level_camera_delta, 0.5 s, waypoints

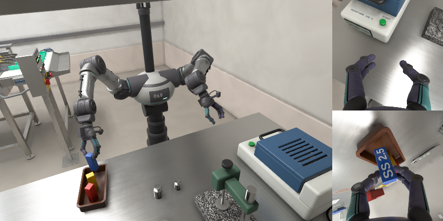R -290 493 534, 12 77 -62, 92 -32 -22, 20, tips 0 -16 96, 8 15 97, -8 17 97. L 172 454 670, 45 77 -45, -71 0 -70, 40, tips 0 26 96, 8 -25 97, -8 -25 97. Camera 593, -3 52 86, 100 6 0

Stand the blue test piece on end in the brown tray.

R501536491500500505485t500515494i500489496m500487496 L500500500500500500501t500500500i500500500m500500500
